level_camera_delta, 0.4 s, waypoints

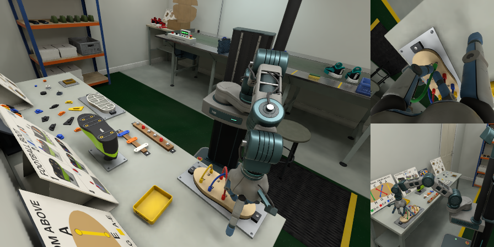R 216 536 374, 7 98 16, -89 -1 46, 3, tips 0 -9 159, 109 0 150, 0 14 160, -109 0 150. Base. Camera 609, 4 57 82, 100 -7 0

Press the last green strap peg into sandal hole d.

R497500494500500500497t500520488i500500500m500471482r500500500 B500500500
